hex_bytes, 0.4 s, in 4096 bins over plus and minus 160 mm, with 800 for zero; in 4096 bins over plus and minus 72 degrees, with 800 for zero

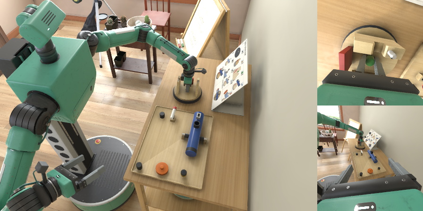R -252 694 355, 63 30 72, 77 -36 -53, 110. L 150 1055 1060, 1 100 0, -19 0 -98, 25. Base. Camera 1100, -3 75 66, 100 4 0

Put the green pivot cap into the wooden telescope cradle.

7FC80E8148008008000008107FB73C800800800FE5800800800
